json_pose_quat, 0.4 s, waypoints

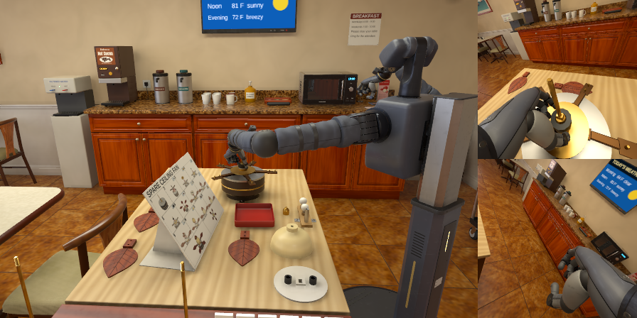R 520 -369 1174, 17 0 -98, 98 0 17, 16, tips 18 25 107, 17 69 108, 7 44 74, -10 40 66, -22 39 60. L 609 362 913, 1 -44 -90, -100 -4 1, 34, tips 15 -13 125, 15 -81 126, 7 -44 72, -10 -40 63, -22 -39 56. Base. Camera -645 1157 1437, 81 -50 -32, -53 -85 -1
{"right": {"position": [0.520, -0.369, 1.174], "rotation": [0.063, 0.703, 0.706, 0.060], "gripper": 0.016, "thumb": [0.018, 0.025, 0.107], "index": [0.017, 0.069, 0.108], "middle": [0.007, 0.044, 0.074], "ring": [-0.010, 0.040, 0.066], "little": [-0.022, 0.039, 0.060]}, "left": {"position": [0.609, 0.362, 0.913], "rotation": [0.161, 0.704, -0.673, 0.162], "gripper": 0.034, "thumb": [0.015, -0.013, 0.125], "index": [0.015, -0.081, 0.126], "middle": [0.007, -0.044, 0.072], "ring": [-0.010, -0.040, 0.063], "little": [-0.022, -0.039, 0.056]}, "base": [0.000, 0.000, 0.000]}

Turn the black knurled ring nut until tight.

{"right": {"thumb": [0.018, 0.024, 0.106], "index": [0.018, 0.069, 0.108], "middle": [0.007, 0.044, 0.073], "little": [-0.021, 0.039, 0.060]}, "left": {"position": [0.608, 0.360, 0.914], "rotation": [0.121, 0.831, -0.505, 0.197], "index": [0.014, -0.080, 0.126], "middle": [0.007, -0.044, 0.074], "ring": [-0.010, -0.040, 0.066], "little": [-0.021, -0.039, 0.060]}}
